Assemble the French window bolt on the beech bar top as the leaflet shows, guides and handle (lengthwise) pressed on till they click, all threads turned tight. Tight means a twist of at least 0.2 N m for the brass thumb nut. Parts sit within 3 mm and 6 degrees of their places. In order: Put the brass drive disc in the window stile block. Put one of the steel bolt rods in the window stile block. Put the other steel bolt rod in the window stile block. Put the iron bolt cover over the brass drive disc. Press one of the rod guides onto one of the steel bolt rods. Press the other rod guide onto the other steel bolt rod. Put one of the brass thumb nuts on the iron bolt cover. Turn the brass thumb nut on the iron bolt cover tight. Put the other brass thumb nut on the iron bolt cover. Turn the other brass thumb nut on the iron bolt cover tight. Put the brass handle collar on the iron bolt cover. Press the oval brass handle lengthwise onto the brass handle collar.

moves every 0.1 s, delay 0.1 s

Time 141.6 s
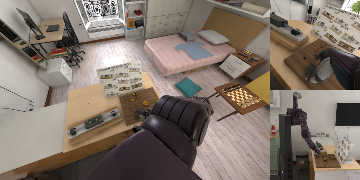C555 R504688314468593480447500585033t513508604i512571605m505536562r492534555l482533549e575598293 E452555

R500511500
R499508500
R499505500
hold
hold
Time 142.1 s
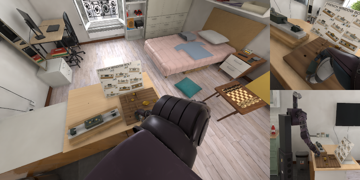C555 R504691314468593480447500585033t513508604i512571605m505536562r492534555l482533549e573601291 E452555

Rt500505500i500495500l501499501
hold
Rt500505500i500495500
Rt500504500i500495500
Rt500504500i500495500
Rt500504500i500495500
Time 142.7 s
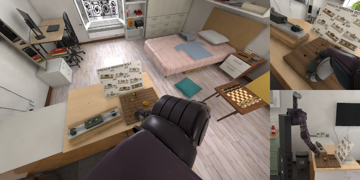C555 R504691314468593480447500585024t513514604i512564605m505536562r492534555l482532550e573601291 E452555

Rt500504500i500499500
Ri501495499
Rt501512498i502487497m500500498r500500498l500500498
Rt501519496i502480495m500500497
Rt501520495r500500498l501500498
Rt501521495i502480495m500500497r500500498l501500498
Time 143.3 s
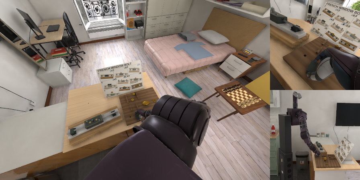C555 R504691314468593480447500585020t513516605i512561605m505536560r492534553l482533549e573601291 E452555

Rr500500498
Rm500500497r500500498l500500498
Rr500500498l500500498
hold
R499497499m500500498r500500498l500501498
R499493500
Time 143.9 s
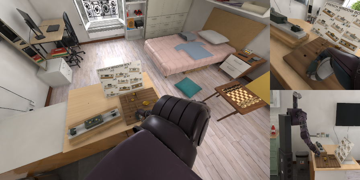C555 R504691314468593480447500585020t513516605i512561605m505536556r492534550l482533545e573601291 E452555

R489480501e502487519
R473464503500501501500m500501498r500501498l500501499e498480535
R456453505500502501500
R445454506500502500500
R438460506500502499500
